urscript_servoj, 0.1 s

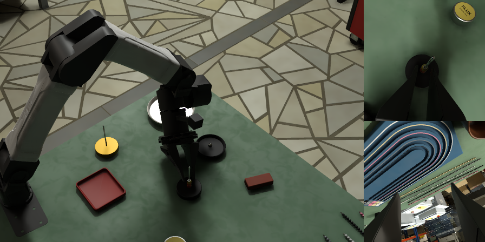R joints -8 -28 129 44 83 11, 316 -307 130, 59 3 -81, 22 95 20, 75. L joints 4 35 97 61 46 73, 390 126 40, -22 -68 -70, -96 29 2, 19. Camera 27 -424 898, 37 58 -72, 85 -53 0
servoj([-0.1363, -0.4872, 2.2444, 0.7598, 1.4564, 0.1961]) # right
rq_move(0) # right
servoj([0.0761, 0.6165, 1.6928, 1.0692, 0.8013, 1.2677]) # left
rq_move(189) # left

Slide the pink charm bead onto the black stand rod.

servoj([0.0322, 0.5678, 1.7083, 1.0691, 0.8135, 1.2731]) # left
